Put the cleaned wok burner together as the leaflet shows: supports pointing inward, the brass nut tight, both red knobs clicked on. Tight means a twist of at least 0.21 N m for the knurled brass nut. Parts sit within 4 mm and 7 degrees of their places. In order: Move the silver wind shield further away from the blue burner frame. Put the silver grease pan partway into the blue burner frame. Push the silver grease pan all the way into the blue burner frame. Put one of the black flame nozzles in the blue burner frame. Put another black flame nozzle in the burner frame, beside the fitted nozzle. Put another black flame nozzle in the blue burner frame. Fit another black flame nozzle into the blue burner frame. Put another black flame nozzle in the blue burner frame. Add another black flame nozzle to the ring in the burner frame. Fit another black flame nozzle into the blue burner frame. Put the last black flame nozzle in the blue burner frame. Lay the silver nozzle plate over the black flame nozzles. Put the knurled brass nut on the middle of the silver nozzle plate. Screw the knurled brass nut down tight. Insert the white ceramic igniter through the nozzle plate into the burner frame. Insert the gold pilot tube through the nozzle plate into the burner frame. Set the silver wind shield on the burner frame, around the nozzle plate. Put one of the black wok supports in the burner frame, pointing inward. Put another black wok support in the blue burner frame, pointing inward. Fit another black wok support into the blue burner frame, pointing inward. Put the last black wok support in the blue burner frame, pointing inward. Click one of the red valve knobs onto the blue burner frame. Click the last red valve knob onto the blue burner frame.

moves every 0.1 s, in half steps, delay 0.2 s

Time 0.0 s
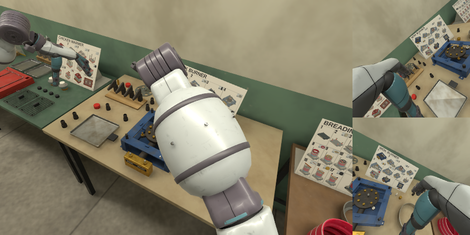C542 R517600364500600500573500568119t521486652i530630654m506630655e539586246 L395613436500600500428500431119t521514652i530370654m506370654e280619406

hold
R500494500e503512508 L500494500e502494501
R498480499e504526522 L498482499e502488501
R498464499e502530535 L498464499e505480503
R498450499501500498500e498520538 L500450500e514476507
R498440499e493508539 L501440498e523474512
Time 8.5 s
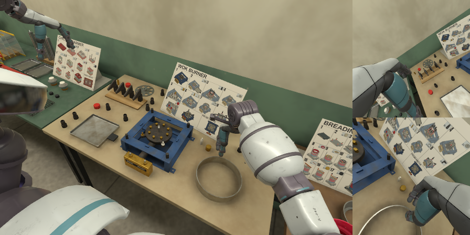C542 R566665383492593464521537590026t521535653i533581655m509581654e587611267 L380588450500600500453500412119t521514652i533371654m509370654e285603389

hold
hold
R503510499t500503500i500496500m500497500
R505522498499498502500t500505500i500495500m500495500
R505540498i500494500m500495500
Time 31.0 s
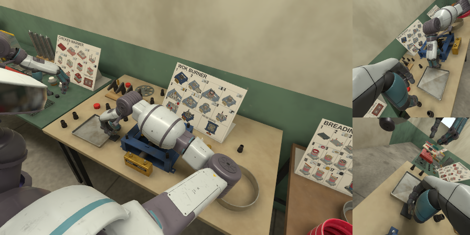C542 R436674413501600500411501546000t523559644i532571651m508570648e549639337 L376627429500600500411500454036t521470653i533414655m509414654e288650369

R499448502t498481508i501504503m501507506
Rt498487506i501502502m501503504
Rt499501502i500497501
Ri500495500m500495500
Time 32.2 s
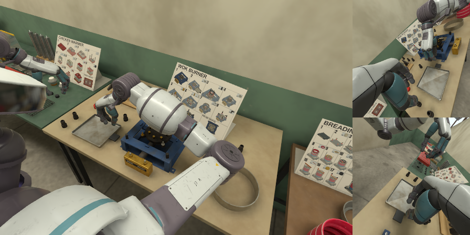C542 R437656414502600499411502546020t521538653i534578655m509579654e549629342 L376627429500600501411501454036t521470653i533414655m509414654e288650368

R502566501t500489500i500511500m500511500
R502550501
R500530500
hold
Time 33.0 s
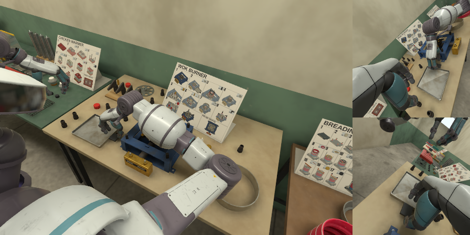C542 R437675413500600500411500545056t521520653i534596655m509596654e549640336 L376627429500600501411500454036t521470653i533414655m509414654e288650368

R500510500
R500514500e502502496
R500512500e502502496
R500512500e502504496
R498512499e500506496
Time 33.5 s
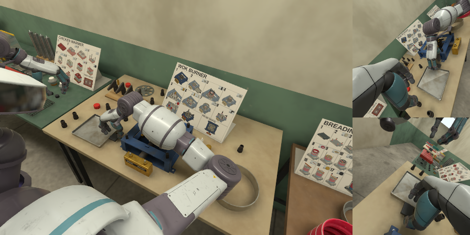C542 R437676413500600500411500545056t521520653i534596655m509596654e549641336 L376627429500600500411500454036t521470653i533414655m509414654e288650368

R499512502e500506496
R499510502e500506496
R500512500e502506496
R500510500e502506496
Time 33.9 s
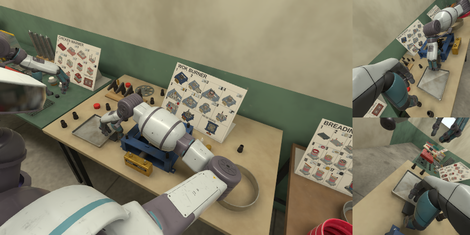C542 R437679414500600500411500545056t521520653i534596655m509596654e548642335 L376627429500600501411501454036t521470653i533414655m509414654e288650368

R500508500e502504496
R500504500e502502496
R498504499e502502496
R500504500e502502496
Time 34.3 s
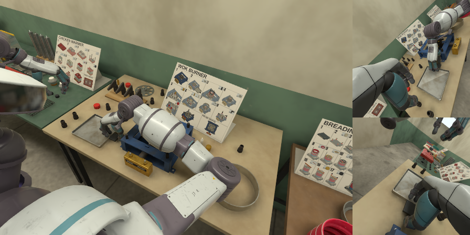C542 R437681414500600500411500545056t521520653i534596655m509596654e548643335 L376627429500600500411500454036t521470653i533414655m509414654e288650368

R500504500e501502498
Re501502498
R500504500
hold
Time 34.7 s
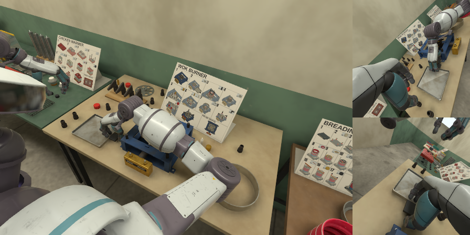C542 R437681414500600500411500545056t521520653i534596655m509596654e548643334 L376627429500600501411500454036t521470653i533414655m509414654e288650368

R500504500
R500500500
R500500500500500500500
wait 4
Rt500504500i500497500m500497500
Rt500506500i500495500m500495500
Ri500495500
Rt500504500i500495500m500495500
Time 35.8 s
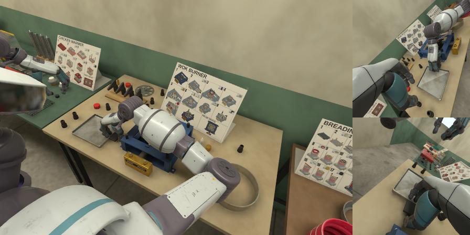C542 R437682414500600500411500545054t521521653i534596655m509596654e548643334 L376627429500600501411500454036t521470653i533414655m509414654e288650368

Rt500504500i500495500m500495500
Ri500495500m500495500
Rt500504500i500499500m500501500
Rt501511498i499494499m500495499
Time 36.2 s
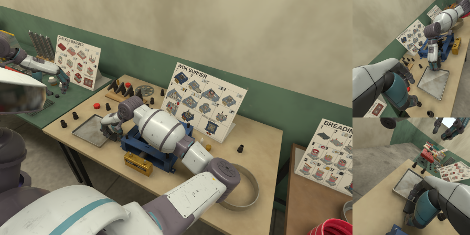C542 R437682414500600500411500545042t521527653i534590655m509589654e548643334 L376627429500600501411500454036t521470653i533414655m509414654e288650368

Rt502526493i499487497m499488496
Rt504538487i498480494m499481493
hold
Rt504537487i498479494m499480493
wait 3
R500482500
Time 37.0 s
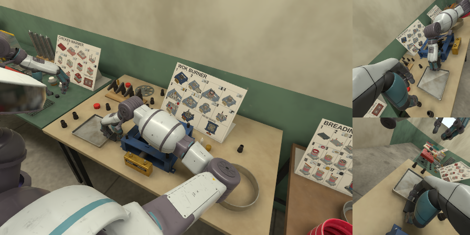C542 R437682414500600500411500545036t521530653i534587654m509587654e548643334 L376627429500600501411500454036t521470653i533414655m509414654e288650368

R500460500
R500432500
R498414499500500500500
R500396500
R501388498499502497500e504436531
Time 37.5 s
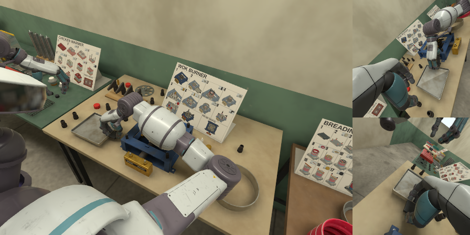C542 R437675414501600500411501545036t521531653i534587654m509588655e549640336 L376627429500600500411500454036t521470653i533414655m509414654e288650368

R510384498e509430525
R524388492498500499500e518434514
R551408484498500499500e533450488
R576432474e549464462
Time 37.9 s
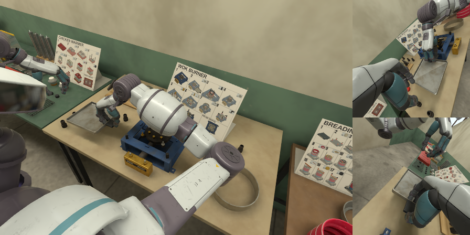C542 R438653413503600499411503546036t521531653i534587654m509588655e550628342 L376627429500600500411500454036t521470653i533414655m509414654e288650368

R598460468498500499500e562478438
R609482464498500499500e565490423
R611496465e565498414
R611500465498500499500e559498413
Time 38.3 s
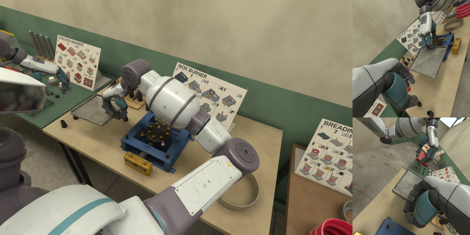C542 R451639409504600499411504546036t521531653i534587654m509588655e558620336 L376627429501600500411501454036t521470653i533414655m509414654e288650368

R612502463496500498500e554498413
R612502463e551494411
R610502462499502497500
R611500465499502497500
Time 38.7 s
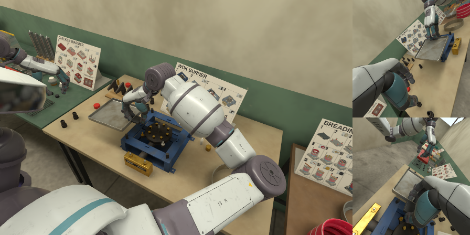C542 R473638401505600498411506546036t521531653i534587654m509588655e570619319 L376627429501600501411501454036t521470653i533414655m509414654e288650368

R611500465
R611502465496500498500
R610502462e529484414
R610500462497500496500
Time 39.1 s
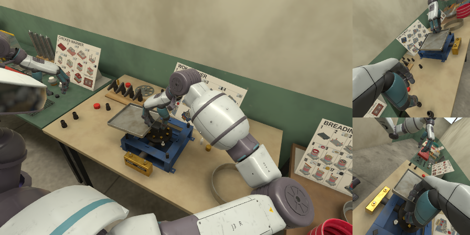C542 R496638394507600497412508547036t521531653i534587654m509588655e579618301 L376627429501600501411501454036t521470653i533414655m509414654e288650368

R612498463
R609500464
R609500464498500499500
R611500465497502496500e513480432
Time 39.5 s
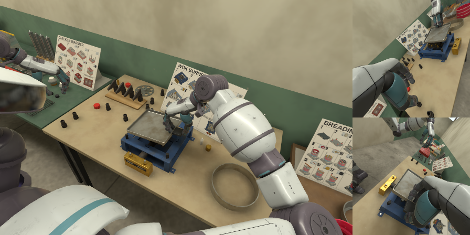C542 R518638386509599496412510546036t521531653i534587654m509588655e584615284 L376627429501600501411501454036t521470653i533414655m509414654e288650368

R609500464e510476438
R609500464e507480438
R609498464498500499500e505484444
R609502464499500497500e503486452
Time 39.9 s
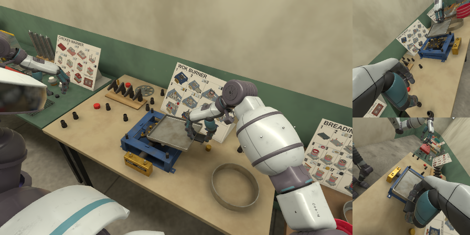C542 R540639379511599495413512547036t521531653i534587654m509588655e587611270 L376627429500600500411501454036t521470653i533414655m509414654e288650368

R605514467499500497500e502488454
R595532468499500497500
R565564480499500497500
R531590489
